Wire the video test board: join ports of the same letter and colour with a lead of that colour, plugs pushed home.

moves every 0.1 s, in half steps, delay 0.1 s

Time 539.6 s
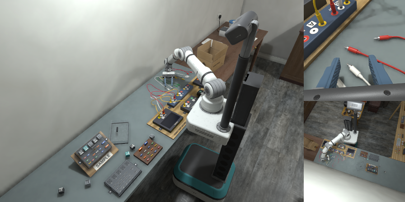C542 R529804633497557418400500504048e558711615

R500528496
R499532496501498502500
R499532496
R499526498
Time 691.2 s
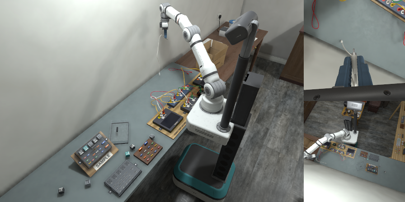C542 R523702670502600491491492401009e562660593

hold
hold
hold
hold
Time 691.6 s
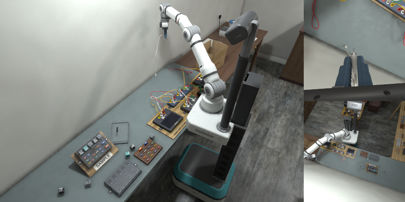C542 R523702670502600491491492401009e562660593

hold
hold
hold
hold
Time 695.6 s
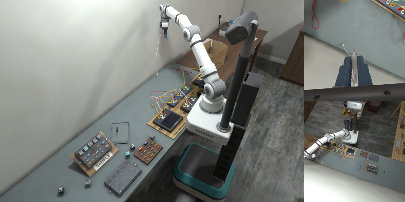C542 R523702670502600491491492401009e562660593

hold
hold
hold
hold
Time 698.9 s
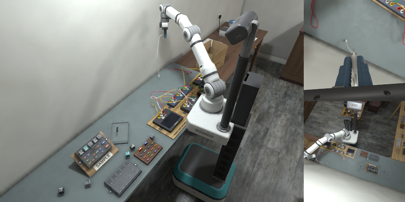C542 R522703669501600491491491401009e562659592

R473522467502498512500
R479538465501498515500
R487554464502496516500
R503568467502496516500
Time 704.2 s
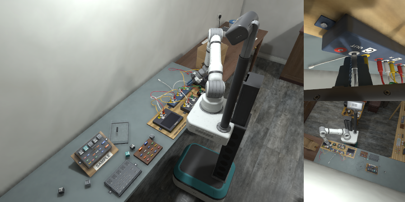C542 R569802630428569492512500401009e607672609

R502502499500500494509
hold
R500498500499500498500
hold
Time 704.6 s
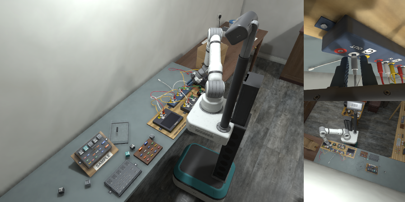C542 R569802630430570491512500401018e607672609

R507492502
R516486503
R527472503
R534462505502498499500
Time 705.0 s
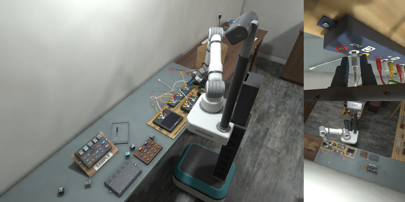C542 R572799630430571491512500401018e609669607

R532456505506494493500
R527454503509490490500
R516454503512484487500
R508456504515480482514
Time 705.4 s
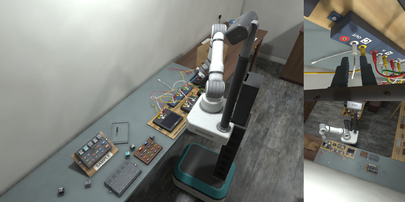C542 R577790631434575491517504402018e610662602

R501456504518478480500
R499456503520476480500
R499456503520476480500
R500458504518478480500
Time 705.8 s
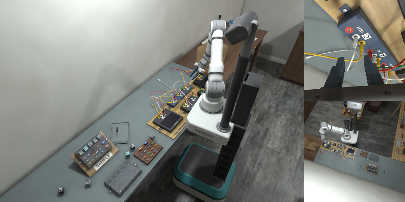C542 R578779632449586493537514408032e603649590

R494466507519478482500
R486474509517476483500
R476486511515474484500
R469496514515474484500
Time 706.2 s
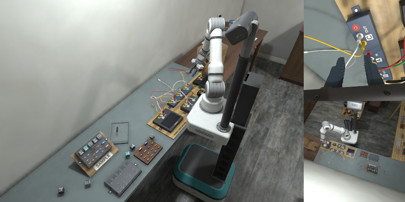C542 R575773633462592497555520419032e597643583

R465500515516472486500
R464500518516472486500
R462502518516472486500
R460502519516472486500
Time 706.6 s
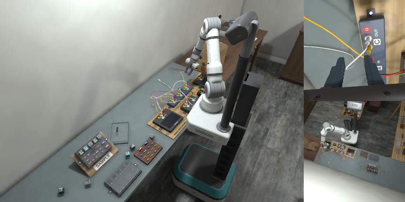C542 R568773637472596500571521432032e591643582

R458502518517472487500
R458502518517472487500
R458502518517472489500
R458502518517472489500
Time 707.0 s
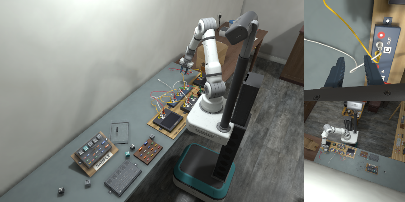C542 R558774641481598508587520455032e582643581

R458504518517472489500
R456504521518470491500
R455506523518470491500
R456508525518472491500
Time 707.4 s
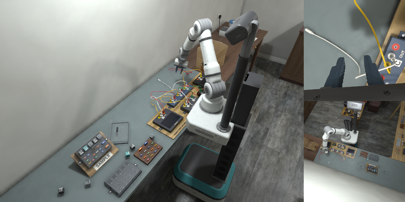C542 R548775646486597518596518477032e576645582

R454512526519472493500
R455514528519472493500
R454516530521472494500
R454516532519472495500
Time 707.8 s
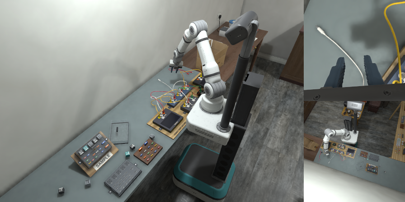C542 R540777651487595527599514498032e571647583

R452516531520470497500
R452516533520470497500
R450518532521470499500
R449518534519470499500
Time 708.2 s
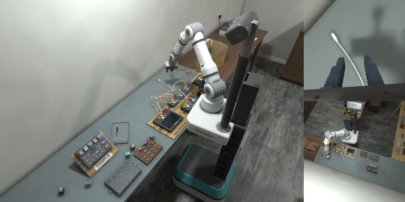C542 R528782659482590539597509524032e563654587

R449518534520470501500
R449518534520470501500
R448520532518470504500
R448520532517470504500
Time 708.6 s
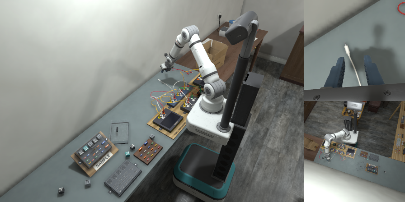C542 R516786666472584546588504546032e559661592

R455524529515472505500
R464530524514474503500
R476540515511474502500
R488548507508476504500
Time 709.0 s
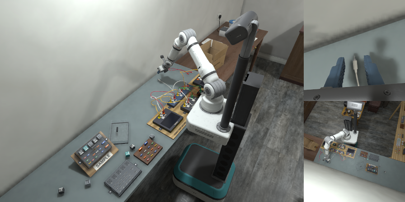C542 R508793671460579547577500564032e556670598

R496550501503478503500
R500546500503480503500
R499536498503486501500
R500522500501492502500
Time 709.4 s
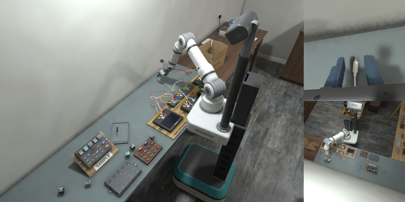C542 R507803672453577543567500574032e556678603

hold
R502502499
hold
hold
R498508501500498500491
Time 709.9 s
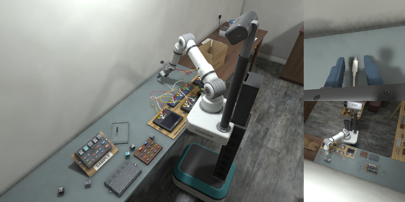C542 R508804672451576542566500575032e557679604

R496520500
R496530500499498498500
R496534500
R497532499500498500500
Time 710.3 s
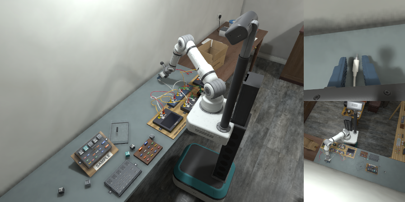C542 R507809672451577541565500576023e555684606

R500526500
R503518501
R502512499
hold
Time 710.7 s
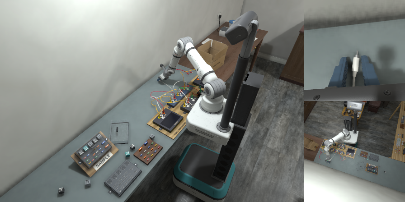C542 R507814672451577541564500577023e555687607

hold
R500504500500500500477
hold
hold
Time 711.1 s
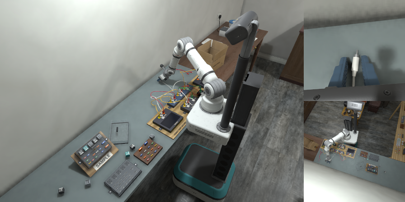C542 R507814672451576542564500576020e555688608

hold
hold
hold
hold
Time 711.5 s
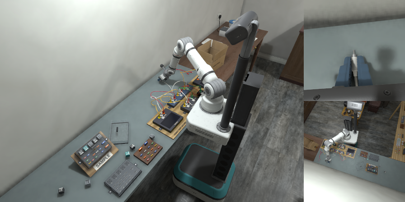C542 R507814672451576542564500576009e555688607

hold
R499494496
R499482496
R501462502496504501500
R508446504493510505500
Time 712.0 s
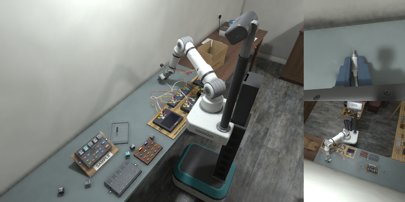C542 R507810672451577541565501576009e555684606

R515440505488516509500
R517440506484520514500
R518440508480524516500
R522442509478526517500
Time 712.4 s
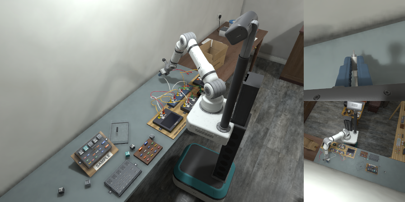C542 R510797673450577540575515565009e560675603

R522442509480526516500
R522444509480526516500
R527450509478528517500
R533456509478528517500
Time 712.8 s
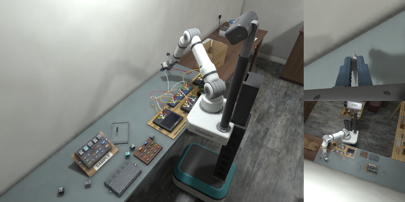C542 R516785675448576538583534545009e566667600

R542462510480526516500
R548468510480526516500
R555474509478526517500
R555476509478526517500
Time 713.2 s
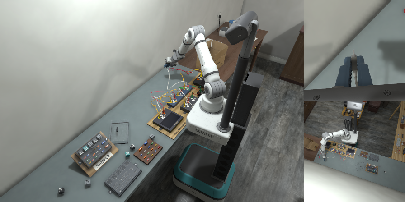C542 R526778677446576537584549522009e574662599

R557478509480526516500
R557478509480526516500
R557476511480526516500
R557476511478526517500
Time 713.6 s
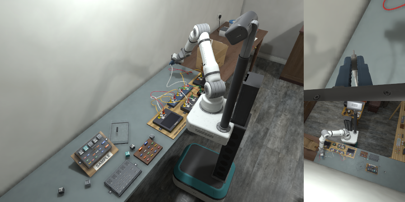C542 R538773679444574537579561498009e582659599

R557476509478526517500
R557476509480528516500
R557478509480528516500
R558480506480526516500
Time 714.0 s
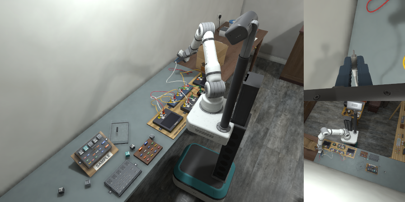C542 R549769681442573537570567476009e588657598

R556486502480524516500
R556492496480526516500
R557498487480526516500
R558502483480526516500
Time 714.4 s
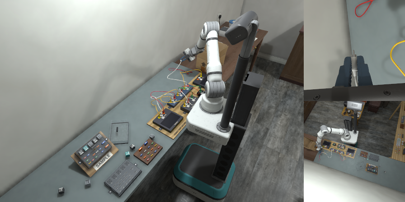C542 R563766680441571538552570451009e597655597

R559506482478526517500
R559508480478526517500
R559508480480526516500
R559506480480526516500
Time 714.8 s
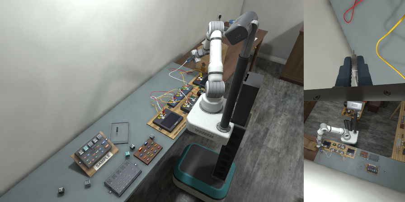C542 R576768676439569539531566432009e605655596

R559506480478526517500
R559506480478526517500
R556508479480526516500
R556508479480526514500
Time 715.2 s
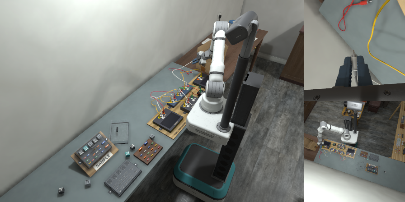C542 R587769672438568540511558419009e611655595

R554510478480524514500
R552512472480524516500
R548516469480526516500
R546520470480526516500
